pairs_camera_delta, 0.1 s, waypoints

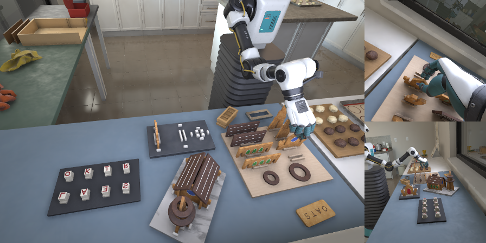R 429 37 722, 17 67 72, 23 69 -69, 14, tips 15 33 123, 24 62 125, 6 63 124, -10 40 66, -21 39 59. Base. Camera 624, 4 -71 -70

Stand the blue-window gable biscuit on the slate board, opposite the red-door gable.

position x=+0 y=+9 z=+9 rotation rx=+0.3 ry=+0.2 rz=+0.6 grip=-11 thumb thumb_x=+1 thumb_y=+8 thumb_z=-2 index index_x=-1 index_y=-4 index_z=-1 middle middle_x=+0 middle_y=-4 middle_z=-1 ring ring_x=+0 ring_y=+0 ring_z=-3 little little_x=+0 little_y=+0 little_z=-3 | base forward=+0 left=+0 turn_left=+0.0
